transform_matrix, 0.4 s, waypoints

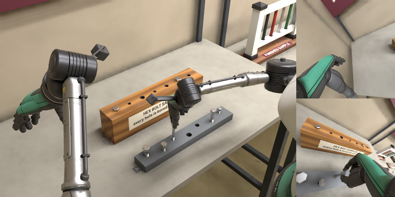R 473 -265 105, -1 0 -100, 60 -80 -1, 2, tips 15 33 124, 17 58 125, 7 43 72, -10 40 64, -21 39 57. L 577 144 354, 0 0 -100, -100 0 0, 96, tips 15 12 123, 21 -106 124, 4 -106 125, -13 -107 122, -28 -104 102. Base. Camera 132 515 837, 39 -70 -60, -88 -48 -1
right matrix: 0.797 0.604 -0.009 0.473 0.604 -0.797 0.002 -0.265 -0.006 -0.007 -1.000 0.105; gripper: 0.002; thumb: 0.015 0.033 0.124; index: 0.017 0.058 0.125; middle: 0.007 0.043 0.072; ring: -0.010 0.040 0.064; little: -0.021 0.039 0.057
left matrix: 0.000 -1.000 -0.001 0.577 -1.000 0.000 0.000 0.144 0.000 0.001 -1.000 0.354; gripper: 0.096; thumb: 0.015 0.012 0.123; index: 0.021 -0.106 0.124; middle: 0.004 -0.106 0.125; ring: -0.013 -0.107 0.122; little: -0.028 -0.104 0.102
base: 0.000 0.000 0.000

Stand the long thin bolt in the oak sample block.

right matrix: 0.791 0.612 -0.012 0.478 0.612 -0.791 -0.003 -0.268 -0.011 -0.004 -1.000 0.171; gripper: 0.001; thumb: 0.016 0.044 0.120; index: 0.018 0.047 0.121; middle: 0.007 0.043 0.067; ring: -0.010 0.040 0.059; little: -0.021 0.040 0.053
left matrix: 0.000 -1.000 -0.001 0.577 -1.000 0.000 0.000 0.144 0.000 0.001 -1.000 0.355
